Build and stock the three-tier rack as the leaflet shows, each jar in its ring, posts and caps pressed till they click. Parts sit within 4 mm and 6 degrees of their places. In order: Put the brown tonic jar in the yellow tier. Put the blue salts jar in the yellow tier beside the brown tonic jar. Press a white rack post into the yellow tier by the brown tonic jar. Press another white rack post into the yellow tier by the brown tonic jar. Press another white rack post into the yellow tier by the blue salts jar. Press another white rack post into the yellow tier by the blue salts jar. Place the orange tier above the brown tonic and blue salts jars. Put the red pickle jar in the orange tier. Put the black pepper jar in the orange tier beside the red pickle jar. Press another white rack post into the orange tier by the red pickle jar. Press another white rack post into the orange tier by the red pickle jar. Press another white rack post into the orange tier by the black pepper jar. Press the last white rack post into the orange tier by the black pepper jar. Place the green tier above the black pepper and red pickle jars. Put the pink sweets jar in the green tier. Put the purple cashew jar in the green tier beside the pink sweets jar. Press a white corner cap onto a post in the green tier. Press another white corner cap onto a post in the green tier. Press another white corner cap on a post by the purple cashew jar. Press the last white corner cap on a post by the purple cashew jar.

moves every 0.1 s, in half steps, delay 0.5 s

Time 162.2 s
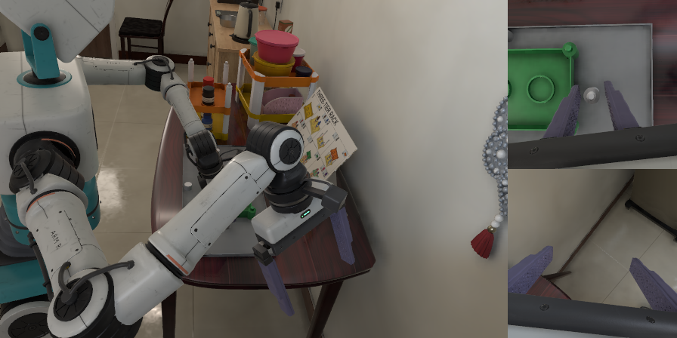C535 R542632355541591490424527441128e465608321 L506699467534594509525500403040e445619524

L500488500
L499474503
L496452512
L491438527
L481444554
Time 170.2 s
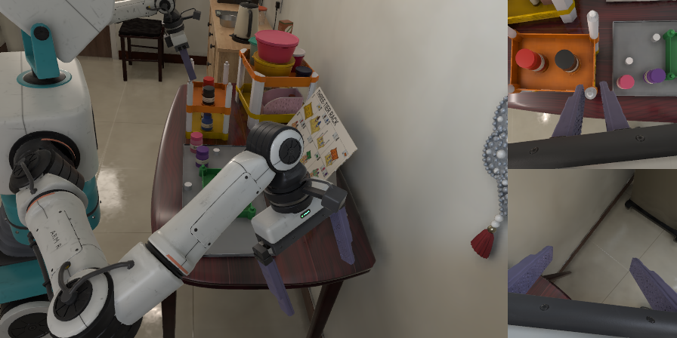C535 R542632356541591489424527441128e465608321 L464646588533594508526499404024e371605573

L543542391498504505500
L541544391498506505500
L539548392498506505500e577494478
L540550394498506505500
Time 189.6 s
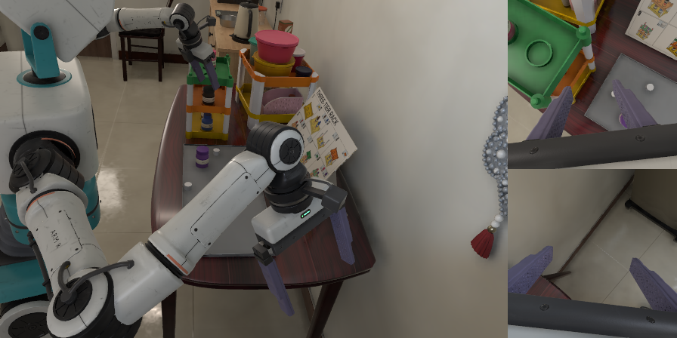C535 R542632355541591489424527441128e465608321 L479651569530590531571500430067e389604571

L501588455
L499564475
L500540489
L499518496
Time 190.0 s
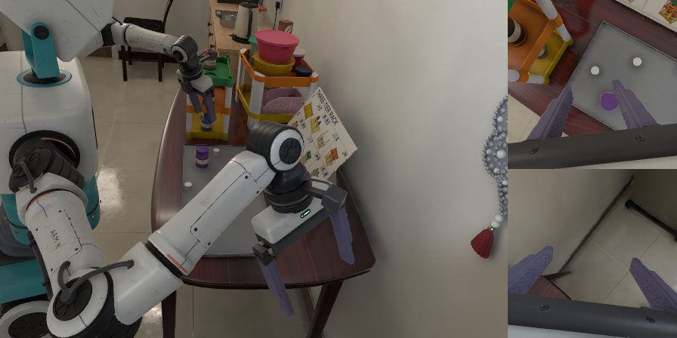C535 R542632356541591489424527441128e465608321 L479673551524594525571500429067e396611570

L500504500
hold
hold
L502510499e502498499
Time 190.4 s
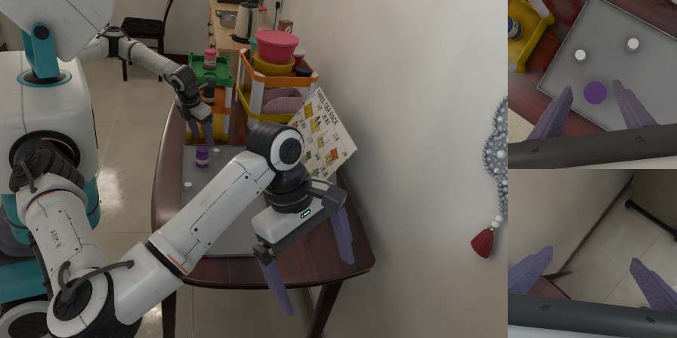C535 R542632356541591489424527441128e465608321 L479688545524594525571500429067e400617569

L501522497e504504499
L501542497498500501500e502514499
L500558500e505524496
L500558500e507522495
L499552498
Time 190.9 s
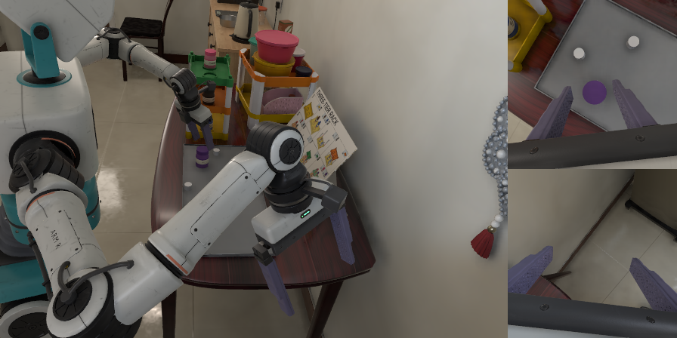C535 R542632355541591490424527441128e465608320 L479689545524594524571500429067e400617569

L500538500
L500526500500500500468
L500512500
hold
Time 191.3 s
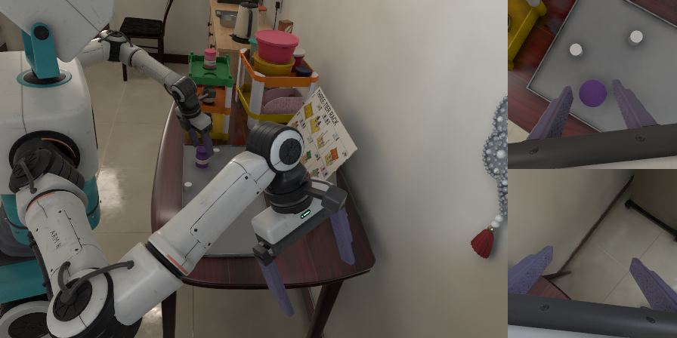C535 R542632356541591490424527441128e465608320 L479699544524594524571500429067e401621568

hold
L500500500
hold
L500498500
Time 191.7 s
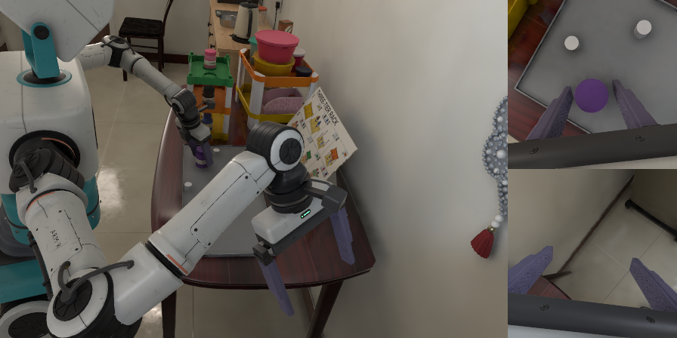C535 R542632355541591489424527441128e465608321 L479706544524594524571500429067e402624567

L500486500
L501470502
L499446509
L499422522
L500404540500500500500
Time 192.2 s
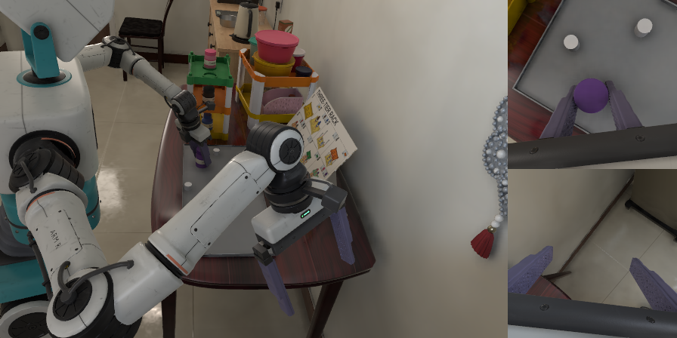C535 R542632355541591490424527441128e465608321 L479706544524594524571500429045e402624567

L499398556
Re500500500 L498396565e469456509
L497396567e470454507
L499396566
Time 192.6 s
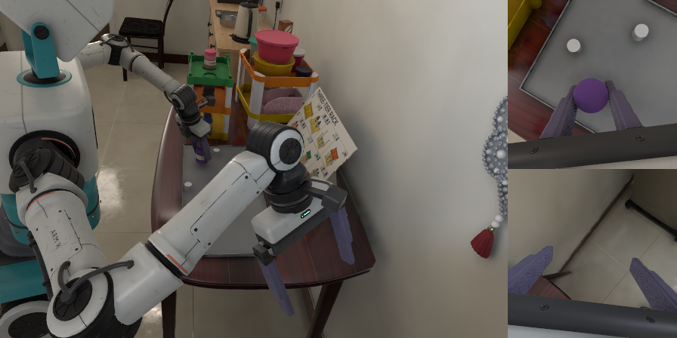C535 R542632355541591489424527441128e465608321 L479697546524594524571500429045e399619569

L499396566
L499396566
L499396566
L499402573
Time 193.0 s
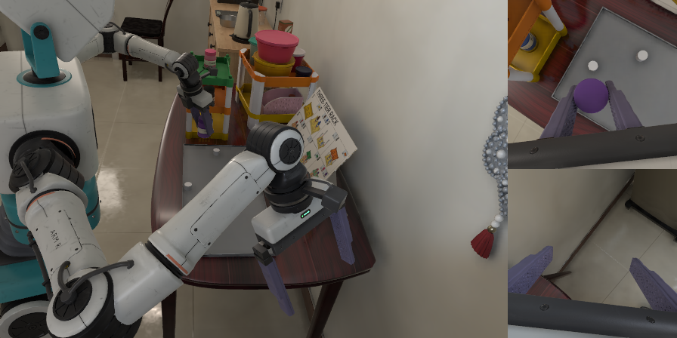C535 R542632356541591490424527441128e465608321 L479675558524594523571499429045e392610571

L500412581
L499432596
L499454607
L498484605
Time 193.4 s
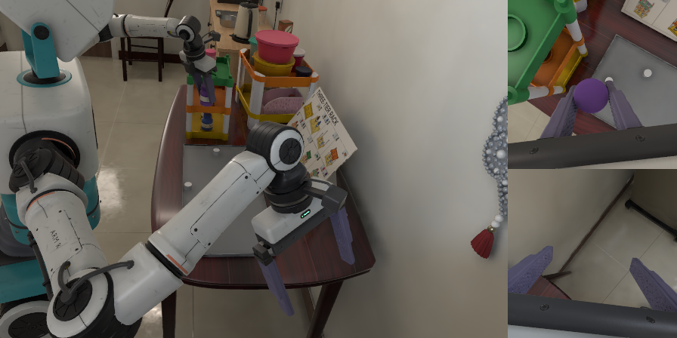C535 R542632355541591489424527441128e465608321 L479652573524594523570499429045e390603571

L499506590
L499520560
L500522530
L500516511
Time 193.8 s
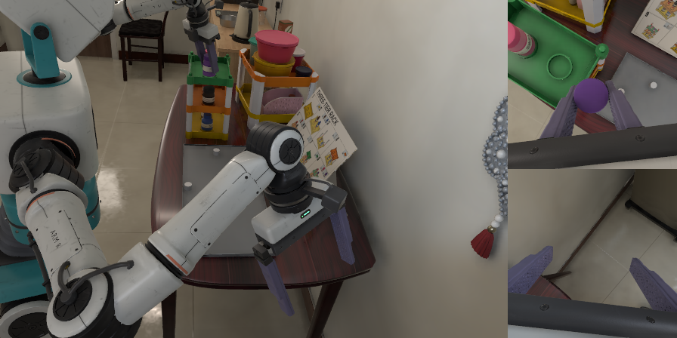C535 R542632355541591490424527441128e465608321 L479635592524594523570499429045e394598569

hold
hold
hold
L500508500
